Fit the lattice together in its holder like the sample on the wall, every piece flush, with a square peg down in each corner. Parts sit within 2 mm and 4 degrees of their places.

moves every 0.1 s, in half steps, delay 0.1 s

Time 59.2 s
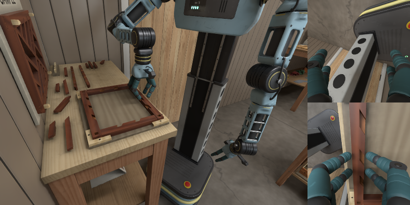C531 R488577393500600500413500452024t519480631i519520631m481520631r481480631e455524461 L607666400505580560420539455112t519566631i519434631m481434631r481566631e599547378

R400474574t500504499i500493498m500493498r500507498
R377482589t500501500i500498499m500497499r500503499
R368490597t500505499i500492498m500492498r500508498
R364494599t500500501i500500501m500499500r500501500
R362496599501498502500t500504499i500494498m500494498r500506498
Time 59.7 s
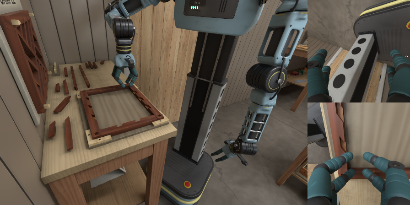C531 R467573409501600500413500451015t519483630i519515629m481514630r481486630e448509480 L607666400505580560420539455112t519566631i519434631m481434631r481566631e599547378

R362496599t500498501i500504502m500504502r500495502
R362496599
R362494599t500498501
R362494599r500497501
R360494600498498501500i500501500
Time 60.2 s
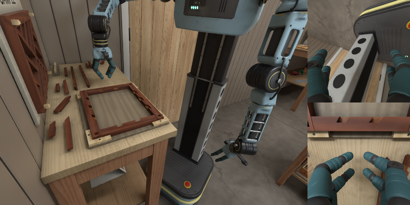C531 R438573429500600500413500451018t519483631i519517631m481516631r481483631e448485496 L607666400505580560420539455112t519566631i519434631m481434631r481566631e599547378

R363496600m500501500
R364502599
R372508593
R396518578
R425524557
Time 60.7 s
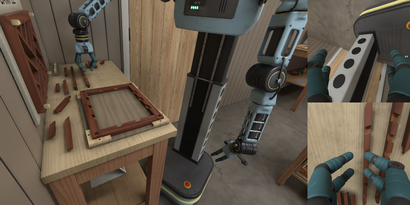C531 R407574451501600499413500450019t519483631i519518631m481517631r481483631e450477499 L607666400505580560420539455112t519566631i519434631m481434631r481566631e599547378

R459520532
hold
hold
hold
hold
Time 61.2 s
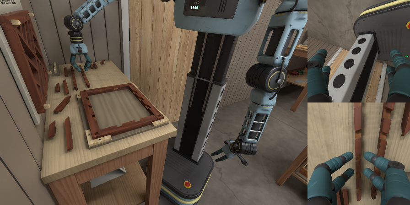C531 R402576455500600499413500450019t519483631i519518631m481517631r481483631e449479498 L607666400505580560420539455112t519566631i519434631m481434631r481566631e599547378

hold
hold
R504498499
hold
R504498499
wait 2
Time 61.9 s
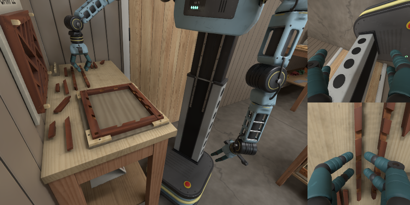C531 R402576454500600500414500450019t519483631i519518631m481517631r481483631e449479498 L607666400505580560420539455112t519566631i519434631m481434631r481566631e599547378

R504512499
R504524499501500502500
R504534499
R504532499
R504526499
R503518500t500505500i500495500m500494500r500506500
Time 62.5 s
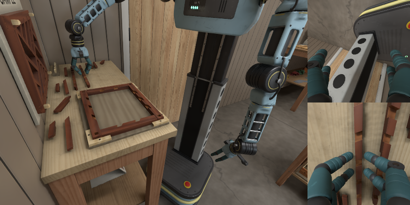C531 R402581454500600500414500450019t519483631i519518631m481517631r481483631e449483497 L607666400505580560420539455112t519566631i519434631m481434631r481566631e599547378

R503510500
R503506500t500505500
Ri500495500m500499500
Rt500503499i500496498m500494498r500505498
Rt500507497i500489496m500488495r500511495
R503498500t500510495i500484492m500482492r500517492
